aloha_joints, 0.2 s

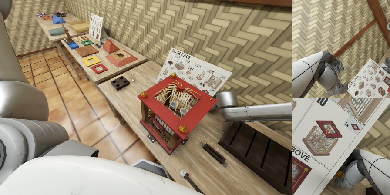R joints 87 61 -124 117 34 -63 133, 626 -293 16, 0 0 -100, 86 -52 0, 17, tips 15 32 134, 26 64 135, 7 66 135, -11 47 60. L joints 108 74 -63 101 113 -57 11, 634 149 581, 22 -26 -94, -60 72 -34, 42, tips 14 -22 134, 25 -80 135, 7 -80 135, -11 -80 131. Torso joints 671. Base. Camera 129 24 585, 61 20 -77, 31 -95 0
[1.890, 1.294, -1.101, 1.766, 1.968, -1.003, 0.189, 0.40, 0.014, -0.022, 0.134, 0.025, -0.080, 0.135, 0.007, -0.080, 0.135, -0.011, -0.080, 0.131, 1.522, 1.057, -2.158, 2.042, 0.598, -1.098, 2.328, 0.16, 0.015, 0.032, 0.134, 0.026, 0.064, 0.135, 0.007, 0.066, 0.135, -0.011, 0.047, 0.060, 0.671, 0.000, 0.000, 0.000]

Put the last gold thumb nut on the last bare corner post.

[1.890, 1.295, -1.101, 1.767, 1.968, -1.003, 0.190, 0.40, 0.013, -0.022, 0.134, 0.025, -0.080, 0.135, 0.007, -0.080, 0.135, -0.011, -0.081, 0.131, 1.540, 1.072, -2.153, 2.060, 0.614, -1.106, 2.314, 0.02, 0.016, 0.049, 0.129, 0.024, 0.057, 0.133, 0.007, 0.056, 0.131, -0.011, 0.046, 0.061, 0.671, 0.000, 0.000, 0.000]
